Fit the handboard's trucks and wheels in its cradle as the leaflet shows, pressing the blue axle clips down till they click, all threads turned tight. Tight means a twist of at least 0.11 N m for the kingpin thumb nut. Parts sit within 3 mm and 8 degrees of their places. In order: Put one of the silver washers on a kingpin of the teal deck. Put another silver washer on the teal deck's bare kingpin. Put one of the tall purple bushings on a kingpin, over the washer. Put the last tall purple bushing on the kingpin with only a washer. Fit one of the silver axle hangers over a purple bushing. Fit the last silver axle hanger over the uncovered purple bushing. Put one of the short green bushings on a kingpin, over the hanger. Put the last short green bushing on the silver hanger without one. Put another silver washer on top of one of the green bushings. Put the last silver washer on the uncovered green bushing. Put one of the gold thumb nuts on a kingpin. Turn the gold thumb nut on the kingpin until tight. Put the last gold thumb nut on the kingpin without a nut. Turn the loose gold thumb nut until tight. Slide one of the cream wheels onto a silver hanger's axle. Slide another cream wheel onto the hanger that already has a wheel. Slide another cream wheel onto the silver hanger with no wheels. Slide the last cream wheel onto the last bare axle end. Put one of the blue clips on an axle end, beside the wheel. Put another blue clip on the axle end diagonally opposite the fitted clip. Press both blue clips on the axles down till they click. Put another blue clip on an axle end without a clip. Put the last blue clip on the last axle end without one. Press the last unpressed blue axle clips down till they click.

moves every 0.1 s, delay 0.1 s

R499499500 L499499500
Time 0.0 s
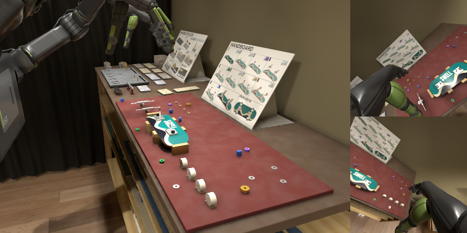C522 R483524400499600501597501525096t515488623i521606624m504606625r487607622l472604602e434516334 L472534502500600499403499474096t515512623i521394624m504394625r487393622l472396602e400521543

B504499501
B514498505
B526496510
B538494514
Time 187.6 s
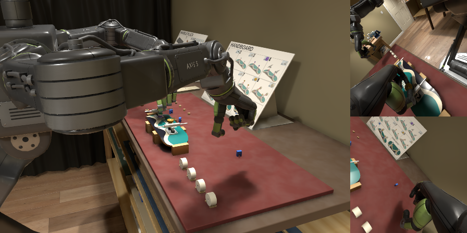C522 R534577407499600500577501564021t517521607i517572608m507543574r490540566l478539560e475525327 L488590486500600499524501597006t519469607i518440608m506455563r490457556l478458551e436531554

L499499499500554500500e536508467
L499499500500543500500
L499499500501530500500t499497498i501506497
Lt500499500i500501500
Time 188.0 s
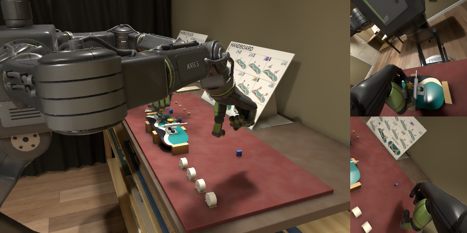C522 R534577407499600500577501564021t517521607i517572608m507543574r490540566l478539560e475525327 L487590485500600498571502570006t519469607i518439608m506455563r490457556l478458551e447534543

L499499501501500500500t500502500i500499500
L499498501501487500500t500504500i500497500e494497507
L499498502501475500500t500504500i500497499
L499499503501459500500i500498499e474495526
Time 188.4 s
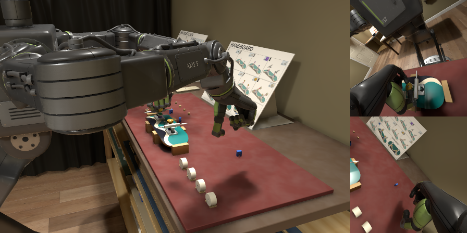C522 R534577407499600500577501564021t517521607i517572608m507543574r490540566l478539560e475524327 L488589485500600499550501586012t519473607i518435608m506455563r490457556l478458551e445533546

L499500502500449499500t499500500
L499498502500446499500t500499500e465487528
L498498501500448500500
L498499500499455500500t500499500i500499500m500501503r500501502l500501501e476473513
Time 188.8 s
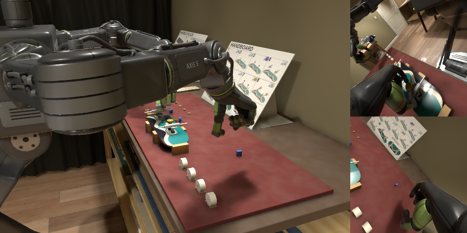C522 R534577407499600500577501564021t517521607i517572608m507543574r490540566l478539560e475525327 L487589486499600500476500597012t519472607i518435608m506455563r490457556l478458551e431528557

L499499500499462499500
L499499501500466499500t499500499m500501506l500501502
L498499501500468500500m500500506r500501506l501501505
L498498500500470500500m500500506e496488500
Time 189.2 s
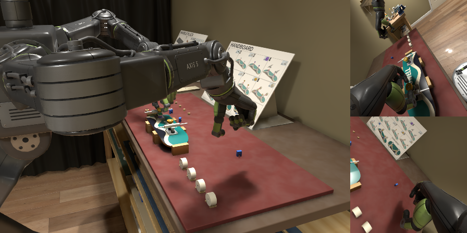C522 R534577407499600500577501564021t517521607i517572608m507543574r490540566l478539560e475525327 L488590486500600500437500577012t518472606i518434608m506456569r490459559l478460554e425516558

L498499500500471500500t499500500m500500504e498506503
L498499500500470500500m500500503r500500502l500500502e501519504
L499499501500465500500r500500502l500500502e506529502
L500499501500458499500e514528497
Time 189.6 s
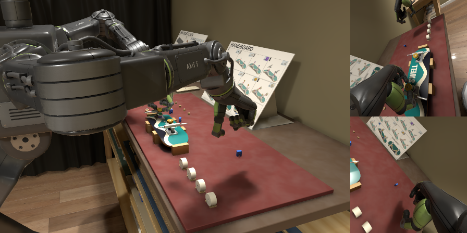C522 R534577407499600500577501564021t517521607i517572608m507543574r490540566l478539560e475525327 L487590486499600500406499534012t517472606i518434608m506456574r490459565l478460558e426523560

L499499500500451499500
L499498499500446500500r500501501
L499499499500444500500l501501501e545501463
L499499500501443500500
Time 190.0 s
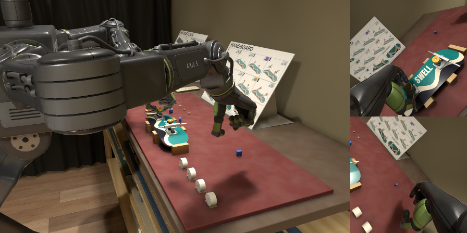C522 R534577407499600500577501564021t517521607i517572608m507543574r490540566l478539560e475525327 L487590486500600499410499457012t517472606i518434608m506456574r490460566l479461560e440528550

L498499500501443501500e541488453
L497500499501443501500e535464448
L497499500502444501500e526458449
L498499501502442501500e520475455
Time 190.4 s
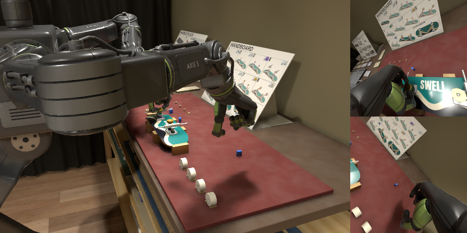C522 R534577407499600500577501564021t517521607i517572608m507543574r490540566l478539560e475525327 L486590486500600499461499408012t517472606i518434608m506456574r490460566l479461560e454517531

L498499500501448501500t500495500i500505500e513486466
L498499500500460501500e507486475
L499498500500473501500i500505500e504489483
L499498500500487500500t500502499i500501499
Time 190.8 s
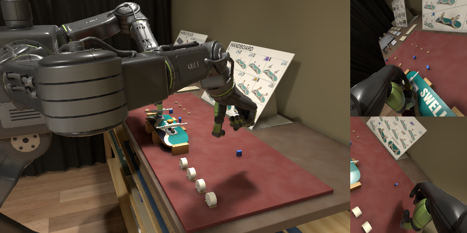C522 R534577407499600500577501564021t517521607i517572608m507543574r490540566l478539560e475525327 L486589485499600499524500403007t517469607i518437609m506456574r490460566l479461560e458512520

Lt501499499i501503498m500500499r500500499l500499499
Lt501496498i501506497m500500497r500500497l500500497
Lt501494498i501507497l501500497
L499499501500506500500i501506497m500500497r500500497l501500497
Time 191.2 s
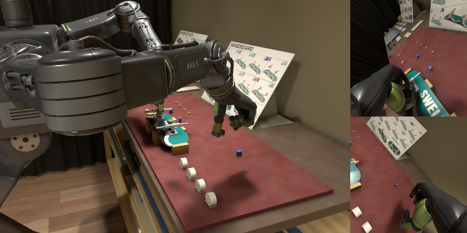C522 R534577407499600500577501564021t517521607i517572608m507543574r490540566l478539560e475525327 L486589485500600499524500403006t518469606i518438608m506456571r490460563l479461557e458512519

L499499501500517500500t501493498i502507497m500500497r500500497l501499497
L498499502500530500500i501507497m500500497r500500497
L498499502500544500500m500500497r500500497l500500498
L499499502500553500500m500500497r500499497l500500498e485487521
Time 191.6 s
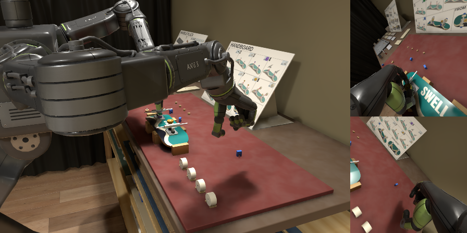C522 R534577407499600500577501564021t517521607i517572608m507543574r490540566l478539560e475525327 L486590485499600499483499402006t518468606i518439608m506456568r490460560l479460554e456509523

L499499502500556500500
L499499502500555500500t500494497m500500497r500499498l500499498e476490533
L500499502500556500500
L500499501500557500500e465498542
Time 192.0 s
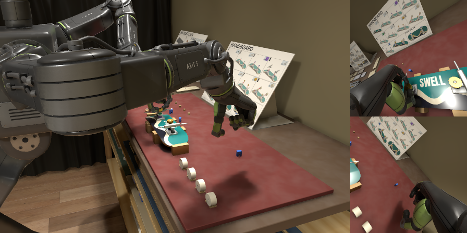C522 R534577407499600500577501564021t517521607i517572608m507543574r490540566l478539560e475525327 L486590486499600500410499456006t518468606i518439608m507456564r490459557l479459552e445505537

L500499501499556500500m500499498r500499499l500499499
L500499501499554499500e463500534
L500499501499549499500
L499499501500544500500r499499499
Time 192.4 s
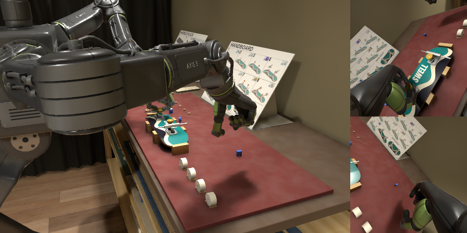C522 R534577407499600500577501564021t517521607i517572608m507543574r490540566l478539560e475525327 L487590486499600500403499523006t518468606i518439608m507455562r490458557l478459551e431504551

L500499501499534500500
L500499501499522500500e497482492
L499499501499516500500
L499499501499515500500
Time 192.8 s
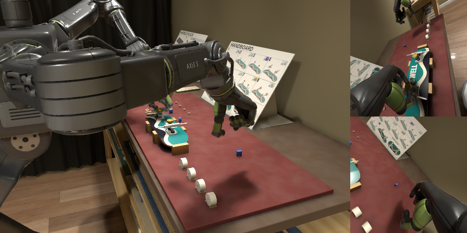C522 R534577407499600500577501564021t517521607i517572608m507543574r490540566l478539560e475525327 L487590486499600500419500559006t518468606i518439608m507455562r490458556l478458551e428497548

L500499501500514500500e503492493
L501499501500514499500
L501499501499515499500
L501499501500518499500e495545527
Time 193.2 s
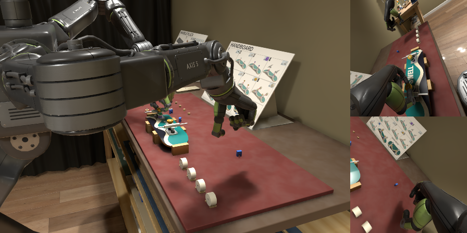C522 R534577407499600500577501564021t517521607i517572608m507543574r490540566l478539560e475525327 L487589486500600500433500575006t519468606i518439608m507455562r490458556l478458551e428501551

L501499500500526500500e498557525
L501499500500533500500e503561518
L500499500499538500500e510558507
L500499501499545500500t499494498i502508496r500499500
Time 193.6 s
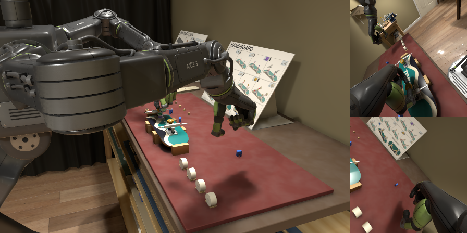C522 R534577407499600500577501564021t517521607i517572608m507543574r490540566l478539560e475525327 L487589486500600500473500596006t519468606i518439608m507455562r490458556l478458551e429524558

L500500501500553500500
L500499500500556499500
L499499500500555500500e537511467
L499499500500545501500
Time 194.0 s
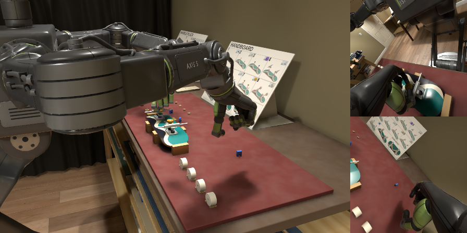C522 R534577407499600500577501564021t517521607i517572608m507543574r490540566l478539560e475525327 L487590485501600499549500587006t518468606i519439608m507455562r490457556l478458551e443533548

L499499500500532501500t499496498i500506497
L499499501500516500500t500499499i500502499
Re501501501 L499499502501501500500t500501500i500499500e502497498
L499499502501488500500t500504502i500497500e495496506
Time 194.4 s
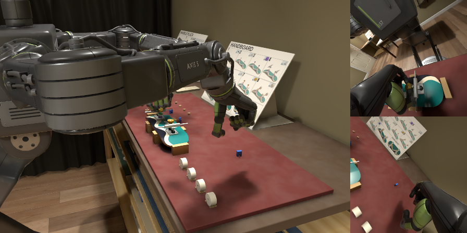C522 R534577407499600500577501564021t517521607i517572608m507543574r490540566l478539560e475525327 L487590485500600499571501571007t519468606i518437609m507455562r490457556l478458551e448533543

L499499502501476500500t499504500
L499499502500461500500t500503500i500498500
L499499502500449500500t500500499e465493532
L499498503500444500500
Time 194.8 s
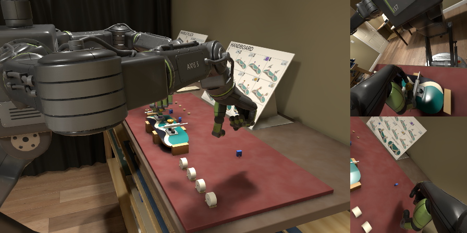C522 R534577407499600500577501564021t517521607i517572608m507543574r490540566l478539560e475525327 L488590486500600500515500599012t518472606i518434608m507455562r490457556l478458551e438532552

L498498502500445500500e467481523
L498498501500454499500e475474514
L499499501500462499500i500500499
L499500501500466499500e489473501
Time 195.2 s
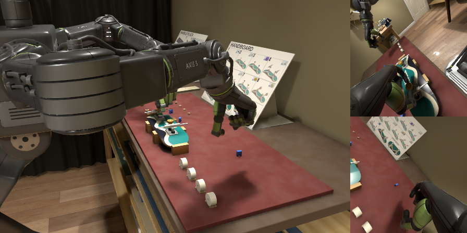C522 R534577407499600500577501564021t517521607i517572608m507543574r490540566l478539560e475525327 L488589486500600500457499590011t518471606i518434608m507455562r490457556l478458551e427522559

L498499501499468499500
L497498500499470500500m500501504r500502503l500500502e496484498
L498499499500471500500t499500500m500502507r500503504l500501503e499503502
L499499500500470500500i499500500m500501509r500503504l501502506e501520505
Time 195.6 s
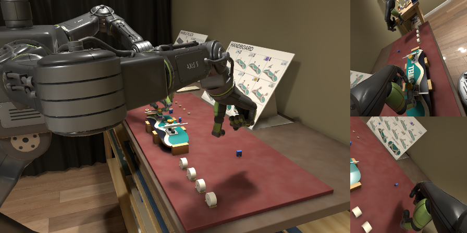C522 R534577407499600500577501564021t517521607i517572608m507543574r490540566l478539560e475525327 L487590486500600500419500558010t518471606i518434608m507457568r490460559l478459553e425516559

L499499501500464500500r500501505e506530503
L499498501500457500500m500500504r500500504l500500503e515528496
L499499500500451499500m500500503r500499503l500500502
L499499500500447499500r500500502l500500502
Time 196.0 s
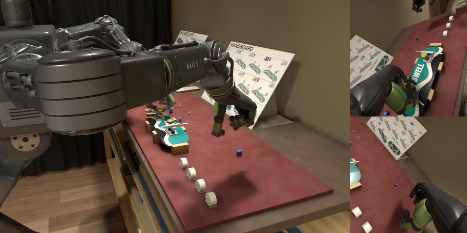C522 R534577407499600500577501564021t517521607i517572608m507543574r490540566l478539560e475525327 L487590486499600499400499497010t517471606i517434608m507457574r490460564l478460558e431527557

L499499499500444500500r500500502e544502465
L499499499501443500500
L498499499501443501500e542485451
L497500499501444502500e534464448
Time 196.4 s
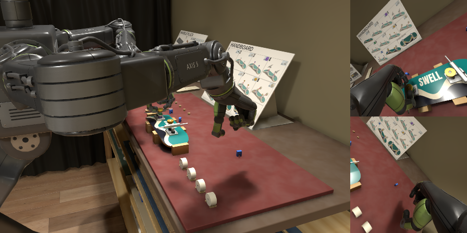C522 R534577407499600500577501564021t517521607i517572608m507543574r490540566l478539560e475525327 L486590486500600498435498424011t517471606i517434608m507457574r490460566l478460559e449526541

L497499501502443501500e526458447
L498499501501442501500e519478457
L498499500501449501500t500495500i500505500e513488468
L498499500500459501500e508489475
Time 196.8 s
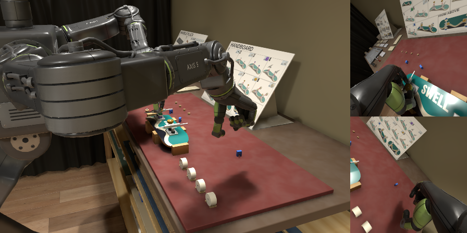C522 R534577407499600500577501564021t517521607i517572608m507543574r490540566l478539560e475525327 L486590485500600499507499400007t517469606i518437608m507457574r490460566l478460559e457515524

L499498500500473500500i500505500
L499499501t500501499i500501499
L499499501500497501500t501498498i500503498m500500499r500500499l501500499
Lt501495497i501506497m500500497r500500497l501500497
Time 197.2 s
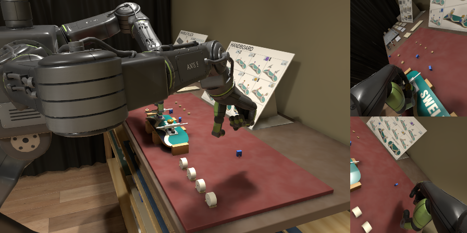C522 R534577407499600500577501564021t517521607i517572608m507543574r490540566l478539560e475525327 L486589485499600499525499403007t517469606i518438607m507457574r490460565l479460559e458513520

L499499500500500500500t502493497
L499499501500506500500i501507497m500500497r500500497
L499499501500517500500t501493498m500500497r500500497l500500498
L499500502500530500500m500500497l500500498
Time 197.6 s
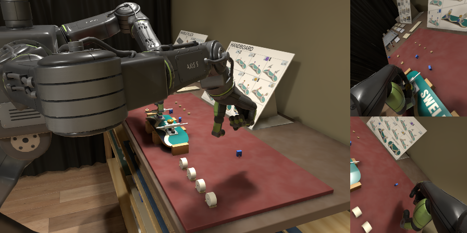C522 R534577407499600500577501564021t517521607i517572608m507543574r490540566l478539560e475525327 L486589485499600499514500401006t518469606i518438608m507457570r490460562l479460556e458513521

L499500502500544500500m500500497r500500497l500499498e490487514
L499500502499553500500
L500500502499556500500m500500497r500499497l500499498
L500500502500556500500e476491533
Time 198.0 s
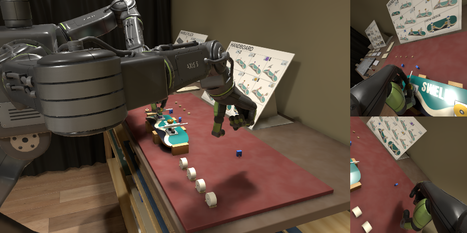C522 R534577407499600500577501564021t517521607i517572608m507543574r490540566l478539560e475525327 L486589486499600499444499417006t518469606i518438608m507457567r490460559l479459553e451508530

L500500502500557499500m500500497l500499498
L499500502500556500500e465498542
L499500502500556500500m500499498r500499499e461500540
L499500501500553500500
